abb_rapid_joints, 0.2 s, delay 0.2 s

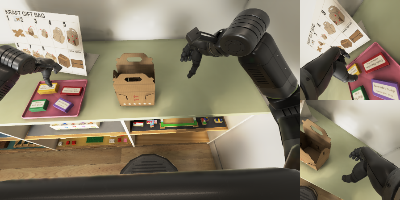R joints 52 42 -35 127 51 -99 55, 436 -157 1034, -1 17 -99, 100 8 1, 70, tips 15 4 124, 21 89 125, 4 90 125, -12 90 121, -27 92 108. L joints 36 62 -32 99 40 -72 22, 510 445 912, -2 27 -96, -100 -3 1, 44, tips 15 -6 125, 15 -87 125, 6 -44 75, -10 -40 66, -22 -39 59. Torso joints 312. Base. Head -2 57. Camera 75 -2 1388, 52 -2 -85, -4 -100 0
T_ROB_R: MoveAbsJ [52.3,41.9,-34.8,127.1,51.1,-98.6,54.7], vmax, fine, tool0;
T_ROB_R: g_MoveTo 69.8;
T_ROB_R: Set_thumb [15.2,4.4,124.4];
T_ROB_R: Set_index [20.6,88.8,125.4];
T_ROB_R: Set_middle [4.0,89.7,125.1];
T_ROB_R: Set_ring [-12.0,89.7,121.4];
T_ROB_R: Set_little [-27.4,92.0,108.2];
T_ROB_L: MoveAbsJ [36.4,61.5,-32.4,99.4,39.7,-71.8,22.4], vmax, fine, tool0;
T_ROB_L: g_MoveTo 44.0;
T_ROB_L: Set_thumb [15.1,-6.4,124.6];
T_ROB_L: Set_index [15.0,-87.1,125.5];
T_ROB_L: Set_middle [6.2,-43.7,74.6];
T_ROB_L: Set_ring [-10.3,-40.3,65.7];
T_ROB_L: Set_little [-21.8,-38.8,59.4];
Set_torso [311.9];
Set_base [0.0,0.0,0.0];
Set_head [-2.3,56.9];

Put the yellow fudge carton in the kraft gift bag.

T_ROB_R: MoveAbsJ [61.8,42.9,-42.0,127.4,52.1,-105.0,53.9], vmax, fine, tool0;
T_ROB_R: g_MoveTo 70.1;
T_ROB_R: Set_thumb [14.5,4.8,124.4];
T_ROB_R: Set_index [20.6,88.4,125.4];
T_ROB_R: Set_middle [3.9,90.3,125.1];
T_ROB_R: Set_ring [-12.1,89.5,121.4];
T_ROB_L: MoveAbsJ [36.7,59.9,-37.6,93.9,24.3,-70.1,20.1], vmax, fine, tool0;
T_ROB_L: g_MoveTo 44.2;
T_ROB_L: Set_thumb [15.1,-6.4,125.0];
T_ROB_L: Set_index [15.1,-86.9,125.4];
T_ROB_L: Set_middle [6.2,-42.9,74.1];
T_ROB_L: Set_ring [-10.4,-40.4,65.6];
T_ROB_L: Set_little [-21.2,-38.7,60.0];
Set_base [0.2,0.1,0.0];
